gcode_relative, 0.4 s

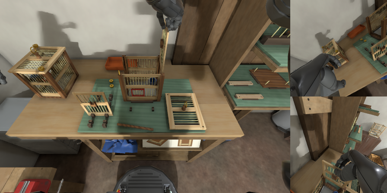R 573 -73 1202, 42 3 -91, 11 -99 1, 1, tips 16 41 123, 22 58 124, 4 56 122, -10 40 66, -21 39 60. L 331 471 1122, 0 -1 -100, -100 0 0, 45, tips 15 -17 125, 24 -77 126, 6 -77 126, -10 -40 66, -21 -39 59. Base. Head 0 50. Camera 81 4 1396, 62 0 -78, 0 -100 0

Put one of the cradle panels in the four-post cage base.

T1 G91 G1 X-3.4 Y0.3 Z-77.5 A0.0 B-1.1 C0.0 S0.0
T2 G91 G1 X-0.2 Y-0.1 Z0.1 A0.0 B0.0 C0.0 S45.4
